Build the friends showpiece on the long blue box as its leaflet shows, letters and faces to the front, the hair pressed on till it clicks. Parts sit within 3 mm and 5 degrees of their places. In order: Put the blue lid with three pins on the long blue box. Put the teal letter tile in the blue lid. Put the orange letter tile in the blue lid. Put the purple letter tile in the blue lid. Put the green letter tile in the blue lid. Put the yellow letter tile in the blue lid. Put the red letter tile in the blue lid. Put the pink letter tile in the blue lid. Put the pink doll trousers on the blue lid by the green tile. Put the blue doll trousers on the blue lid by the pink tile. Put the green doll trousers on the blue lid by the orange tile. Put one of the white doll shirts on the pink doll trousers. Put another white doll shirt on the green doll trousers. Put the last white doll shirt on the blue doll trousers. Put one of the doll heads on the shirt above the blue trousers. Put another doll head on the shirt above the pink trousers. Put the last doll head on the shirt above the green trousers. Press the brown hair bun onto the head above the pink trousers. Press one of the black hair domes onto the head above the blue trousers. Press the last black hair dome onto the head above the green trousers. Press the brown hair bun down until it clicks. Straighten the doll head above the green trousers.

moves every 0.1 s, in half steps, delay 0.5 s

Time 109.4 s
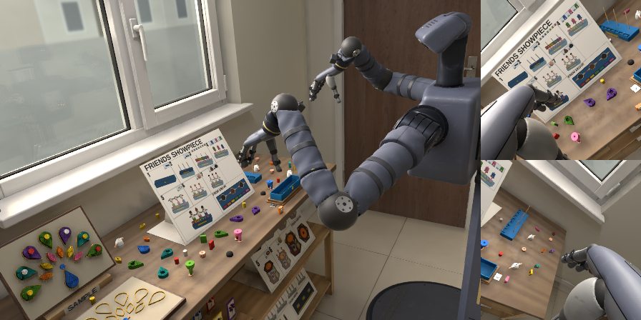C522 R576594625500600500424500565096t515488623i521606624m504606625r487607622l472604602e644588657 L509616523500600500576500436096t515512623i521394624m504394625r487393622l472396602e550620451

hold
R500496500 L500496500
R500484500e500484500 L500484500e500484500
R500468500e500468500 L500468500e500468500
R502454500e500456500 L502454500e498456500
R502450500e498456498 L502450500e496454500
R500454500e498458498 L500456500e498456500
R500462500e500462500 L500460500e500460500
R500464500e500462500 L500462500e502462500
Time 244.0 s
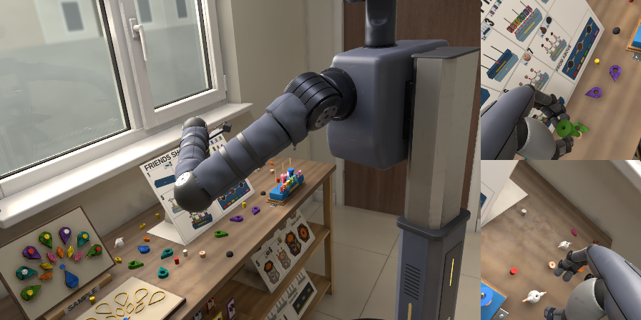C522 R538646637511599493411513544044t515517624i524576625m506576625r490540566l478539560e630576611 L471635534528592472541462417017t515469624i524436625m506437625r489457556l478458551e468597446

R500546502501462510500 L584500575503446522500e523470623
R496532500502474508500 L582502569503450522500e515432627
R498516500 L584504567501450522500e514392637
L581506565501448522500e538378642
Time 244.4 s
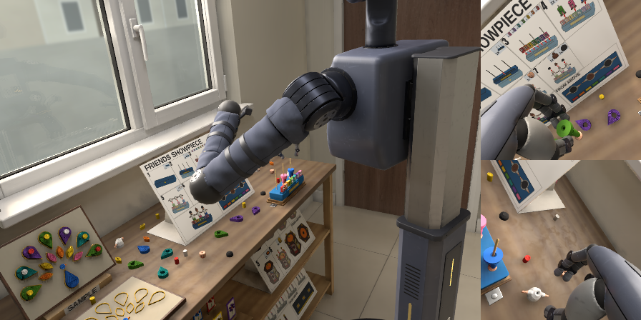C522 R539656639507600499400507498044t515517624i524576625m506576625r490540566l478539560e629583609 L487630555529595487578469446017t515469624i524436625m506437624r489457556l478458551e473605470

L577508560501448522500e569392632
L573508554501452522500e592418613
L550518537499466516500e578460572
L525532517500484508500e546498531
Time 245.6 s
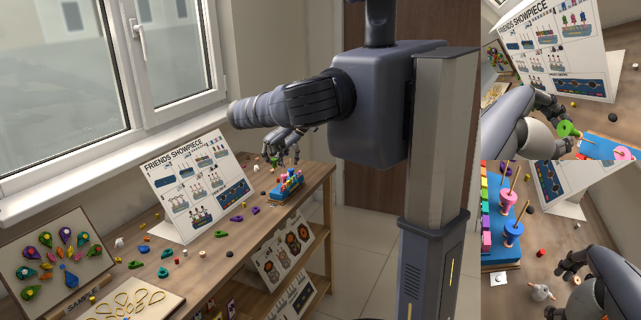C522 R539665639500600500404500473044t515517624i524576625m506576625r490540566l478539560e622591606 L521637585497600500598503520017t515469624i524436625m506438624r490457556l478458551e497577530

L504518496t500496499r500501501
L502528498t500494498r500501502l501501502
L502534498t501492498i499505499m500502499r500501500l500501501
L500538498r500500499
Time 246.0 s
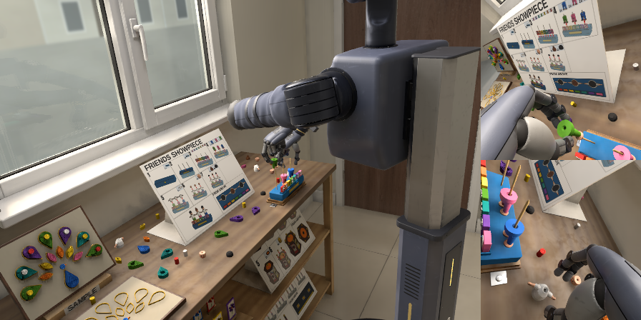C522 R539665639500600500404500473044t515517624i524576625m506576625r490540566l478539560e622591606 L521637585497600500598503520018t515469624i524435625m507437625r490457556l478458551e497577530

L500544500m499503499l500499499
L500558500r500499499e515542491
L500562500i499506498r500499499l500499499e517550487
L500556500t501492498e517548485
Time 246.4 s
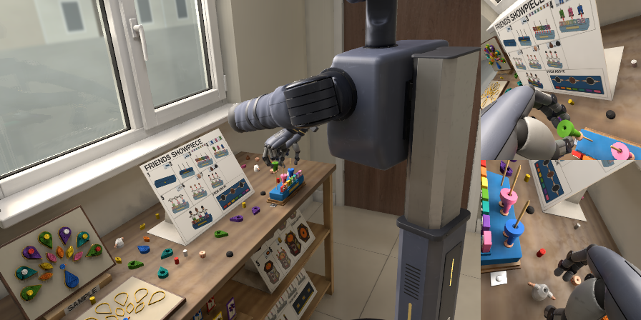C522 R539665639500600500404500473044t515517624i524576625m506576625r490540566l478539560e622591606 L522642585497600500598502520018t515470624i524436625m507437625r490458558l479459552e497579530

L498540500e513536489
L496522500i499505499
L494508500
L496502500
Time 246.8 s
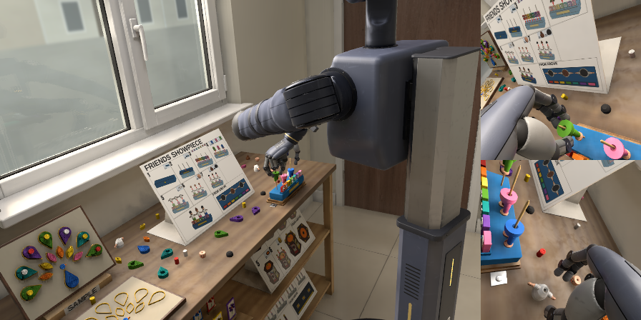C522 R539665639500600500404500473044t515517624i524576625m506576625r490540566l478539560e622591606 L522653585497600500598502520018t515469624i524435626m506437625r490457557l478458552e500585529

hold
hold
hold
Lt501495499i500503499m500501500
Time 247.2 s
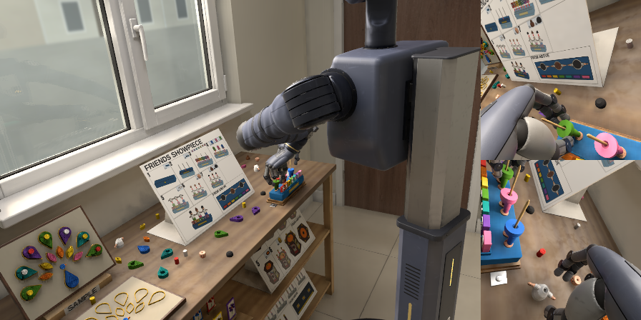C522 R539665639500600500404500473044t515517624i524576625m506576625r490540566l478539560e622591606 L521660585497600500598502520018t515469624i524436625m506438625r490457556l478458551e503593527

Lt500499500i500501500m500501500
Lt500501500i500499500m500499500
Lt500502500i500497500m500497500
Lt500503500i500496500m500496500
Lt500506500i500493500m500493500r500501501l500501501
Lt500506500m500493500r500500503l500500503
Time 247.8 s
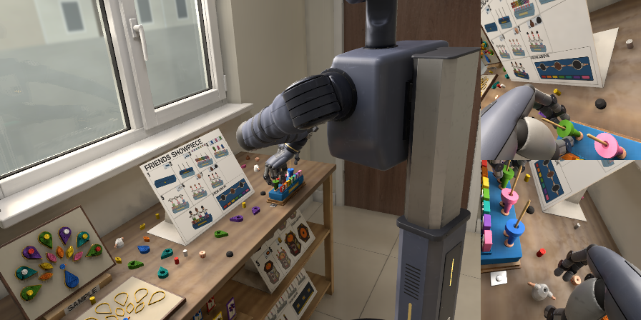C522 R539665639500600500404500473044t515517624i524576625m506576625r490540566l478539560e622591606 L521660585497600501598502520018t515470624i524436625m506437625r490457556l478458551e502593527

L500500500t500505500r500502506l500501504
Lr500501503l501502506
Lr500503504
L500492500r500502504l501500502
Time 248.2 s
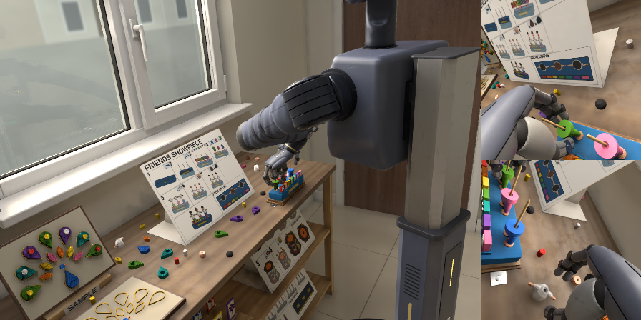C522 R539665639500600500404500473044t515517624i524576625m506576625r490540566l478539560e622591606 L521660585497600501598502520024t515472624i524432626m506434625r490457556l478458551e502593527

L500474500l500500502
R500508496 L500454500m501500501
R503528490 L500434500r500499501
R503546486 L500428500r500499501l501501501
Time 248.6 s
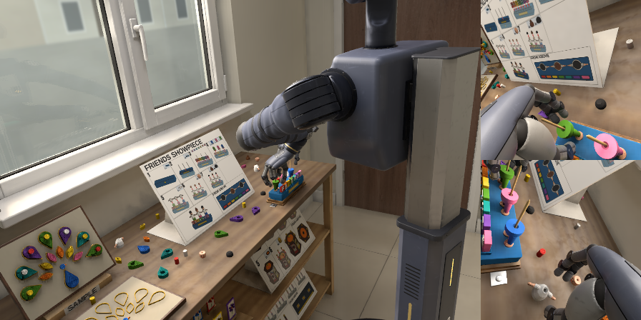C522 R539665639500600500404500473044t515517624i524576625m506576625r490540566l478539560e622591606 L521660585497600501598502520035t515478624i524427626m506428625r490459561l478460556e503593527

R501548490 L500438500e486466507
R500540496 L500458498e490468507
R500522500 L500480500
L500496500
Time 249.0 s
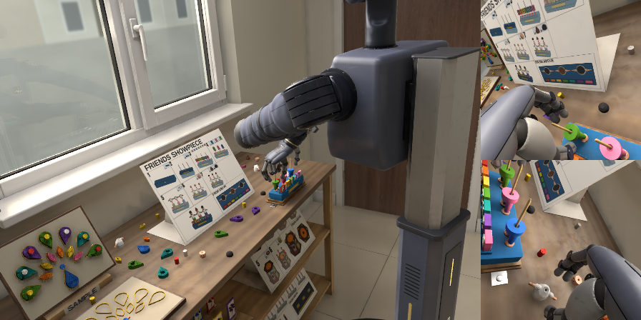C522 R539666639500600500404500473044t515517624i524576625m506576625r490540566l478539560e622592605 L521653585497600501598502520036t515478624i524427626m506428625r490461565l478460559e501591527

L500500500
Ri499501500
Rt500507500i500493500m500494500
Rt500512500i500488500m500489500
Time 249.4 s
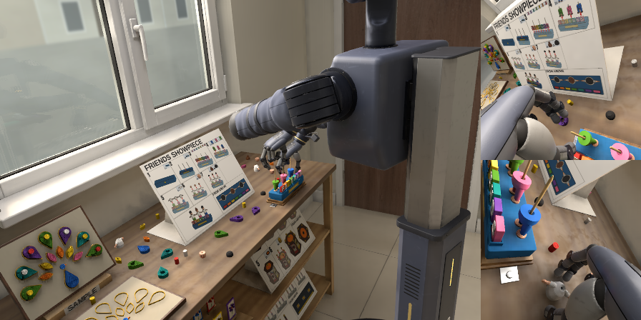C522 R539676637500600500404500473044t515517624i524576625m506576625r490540566l478539560e619596603 L521642585497600501598502520035t515478624i524427626m507428626r490460566l479461560e498584528

Ri500488500m500489500
Rt500502500i499499500m500499500
Rt500507499i499497499m500498499r500500498l501500498
Rt501512497i499494498m500495498r500500497
R500496500t501514496i499492498m500493498l501500497
R500488500t501511497r500500497
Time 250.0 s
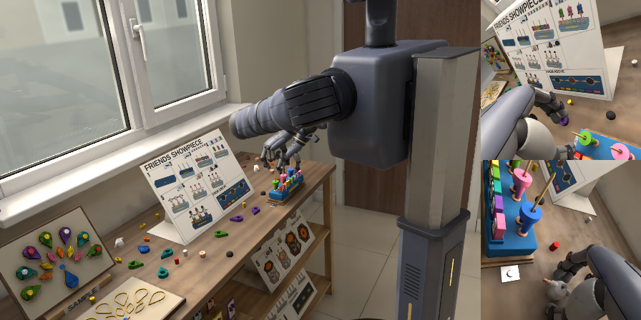C522 R539676637500600500404500473033t515523624i524570626m506571625r490540566l478539560e619596602 L521642585497600501598502520035t515478624i524427626m507428626r490460566l479461560e498584528

R500480500m500494498r500500497l500500498
R500476498r500500497l500500498
R500478498i500494499r500500497l500500498
R500488500r500500497l501501498
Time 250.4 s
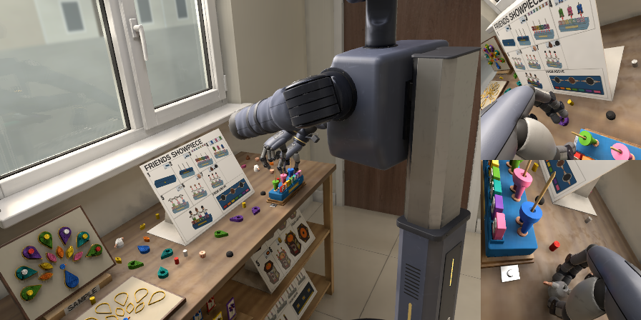C522 R539676637500600500404500473020t515531624i523564625m506566624r490540565l479539558e619596602 L521642585497600501598502520035t515478624i524427626m507428626r490460566l479461560e498584528

hold
Rt501512497m500493499r500501498l500501498
hold
R498492496500504500500 L492496494500504498500t500504501i500496500m500496500e484494493
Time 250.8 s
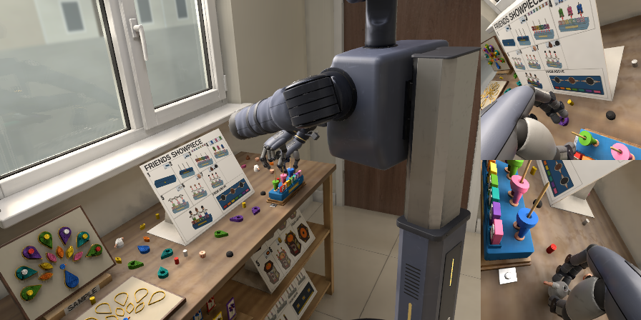C522 R539672637500600500404500473018t516531624i523563625m506565624r490540561l479540556e620595604 L521642585497600501598502520035t515478624i524427626m507428626r490460566l479461560e498584528

R493472486500512500500t501511497r499501498l500501498e523480511 L471492480502510492500e449470481
R485450473500520500500t500510497m500494497e539466518 L446486463503518486500t500504500e414446459
R478426457498530502500t500509498i499496499m500495498e547452521 L423476446503524480500e390444428
R477414445498538502500t500508498r500502499 L409466437501524476500e387456402
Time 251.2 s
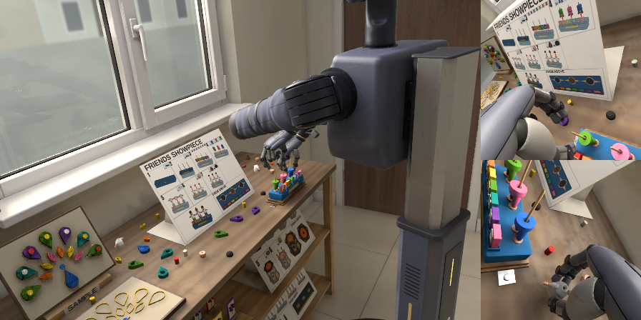C522 R539671637500600500404500473018t516531624i524563625m506565624r491540559l479541553e621594604 L521642585497600501598502520035t515478624i524427626m507428626r490460566l479461560e498584528

R479408441498542502500 L407458437501518476500e398462388
R481414439498544502500i499497499e532470508 L411454439501512476500e416466387
R484422435498548502500m500496499e524506495 L415450445499506478500e434468390
R488434431498552502500t500508498e511524491 L417452447499502478500e450472397
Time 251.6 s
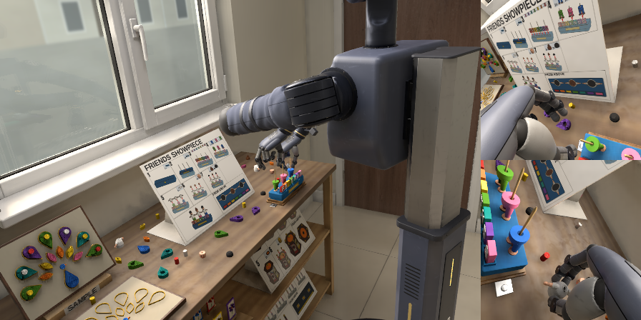C522 R538665635500600500402500481018t516531624i524563625m506565625r490541556l478542551e626590606 L515640581502600502599497512043t515482625i524424626m507424626r490460566l479461560e488578524

R486452427498558500500 L413450445499496480500e460472398
R486474423498560498500 L407450441499492480500e469476400
R486496427500556498500 L403454443501486482500e477478403
R487514439500546498500 L401458442501482484500e485478411
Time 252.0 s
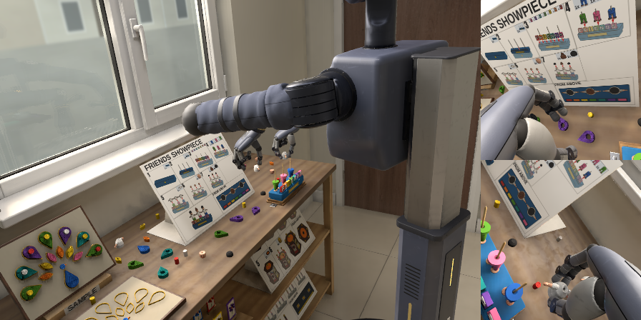C522 R533647623499600500401499510018t515530624i524563625m506565625r490543556l478542551e635580610 L497632568520598502598480498044t515483624i524423626m507424626r490460566l479461560e467569501

R492530462498528498500 L401464442501480488500
R497538484498512498500 L399472444501478490500
R500526498 L397482444500476494500
L395492444500476496500
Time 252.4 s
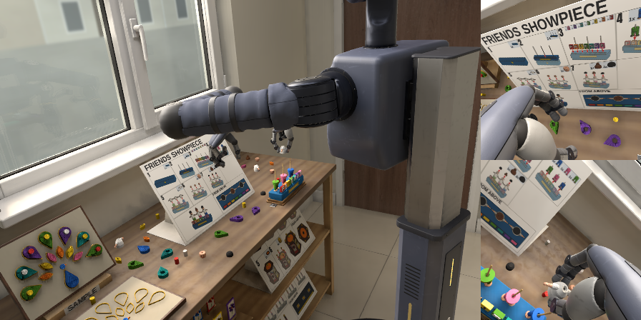C522 R531636607498600499413499549018t515531624i523563625m506565625r490543556l478542551e633585608 L479621556535594503594465500044t515483624i524423626m507424626r490460566l479461560e458563478

R500502500 L395504446500476500500
L395514450498476504500
L396524454498478508500
L398534456497480510500
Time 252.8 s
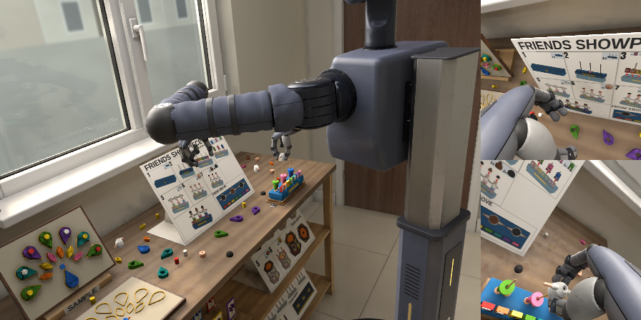C522 R529641598499600499426500568018t515531624i523563625m506565625r490543556l478542551e626593605 L458613543543590510589456513044t515483624i524423626m507424626r490460566l479461560e456560461

L402546461495484512500
Rt501507498m500495498 L406554465495486514500
L409564471493492518500e499516522
L411572477493498520500e498518532
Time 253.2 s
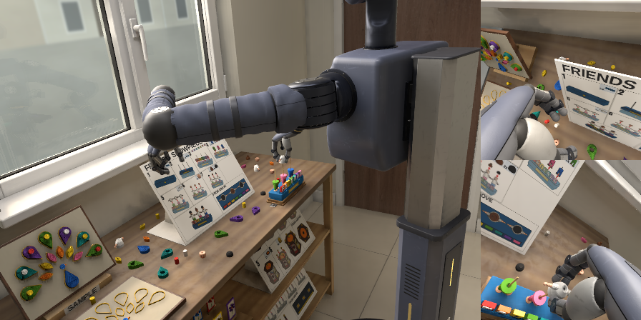C522 R529642598499600499426500568018t515531624i523563625m506565625r490543556l478542551e626593605 L435613532542589517585455528044t515483624i524423626m507424626r490460566l479461560e456560452

Rt501509498 L419580485493504522500e500522536
Rt501510497m499495498 L424586490491510524500e504534540
L432592498493522526500e504542544
Ri500496499 L440598507493532526500
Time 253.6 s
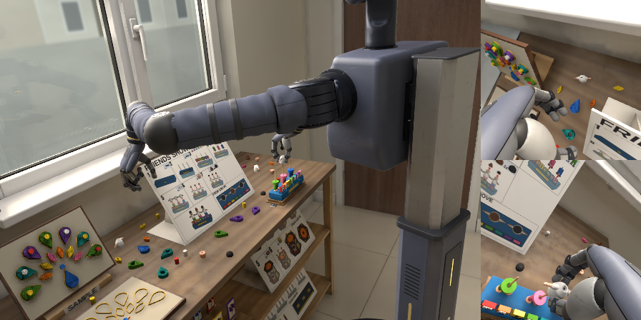C522 R529642598499600499426500568018t515530624i523563625m506565625r490543556l478542551e626593605 L414622523533592520583462540044t515483624i524423626m507424626r490460566l479461560e456563452

Rm500494498 L455596518495544526500
Rt501510498 L470588526497552526500
Rt500511497i499495499m500493498 L485566525499546520500
L495544522501536514500
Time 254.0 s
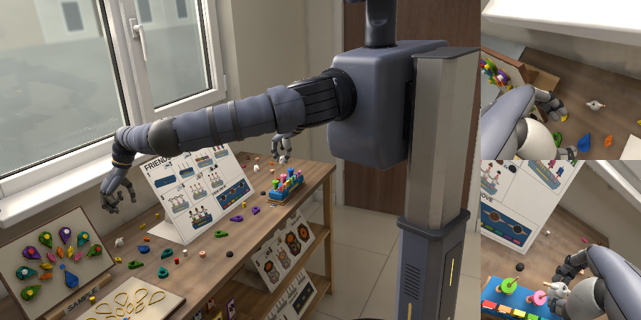C522 R529643598499600499426500568018t516530624i523563625m506565625r490543556l478542551e626593605 L395639518520597513589476540044t515483624i524423626m507424626r490460566l479461560e456568459

Rt500510497m500494498 L499522514502520508500
Rt500509498i499496499
Rt500507498i500497499m500495498
Rt500506498m500496498
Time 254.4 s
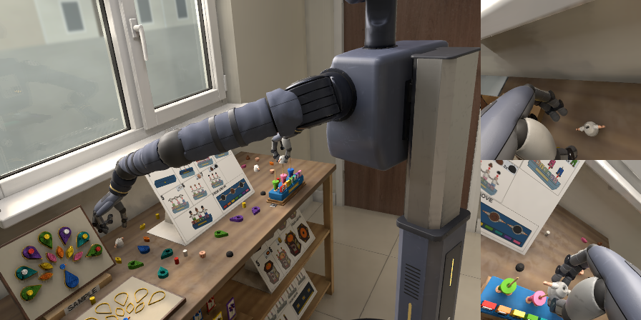C522 R529642598499600499426500568018t516531624i524563625m506565625r490543556l478542551e626593605 L384659520506600505599494512044t515483624i524423626m507424626r490460566l479461560e459579468

Ri500498499r500500501l500500501
Rt500505499m500497499
R500500500502500498500t500509498m500496498
R498502500502498496500t500512497i499496499m500494498
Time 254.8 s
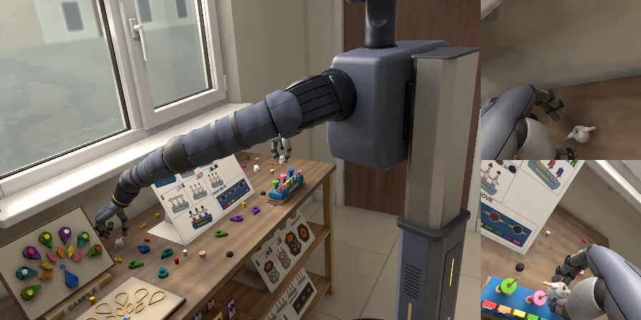C522 R529642598499600499426500568018t516531624i524563625m506564625r490543556l478542551e626593605 L383665523500600505600500496044t515483624i524423626m507424626r490460566l479461560e460582469

R498504500502498496500t500513496
R498506500502498496500t500512497i499495499r500500499l500500499
R500512500502498496500
R500520500t500510497
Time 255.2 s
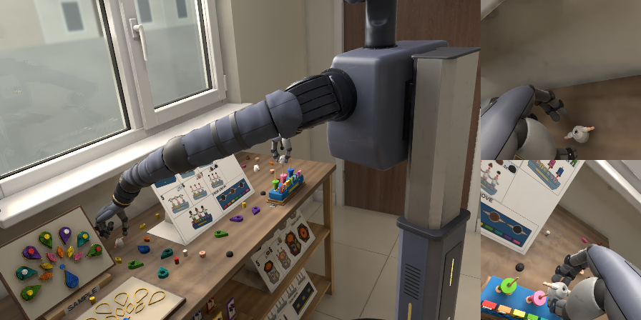C522 R529642598499600499426500568018t516530624i524563625m506564625r490543556l478542551e626593605 L383665523500600505600500496044t515483624i524423626m507424626r490460566l479461560e460582469

R502536500
R500550500t500508498i499497499m500494498
R500552500t500507498i500498499m500495498
R500540500
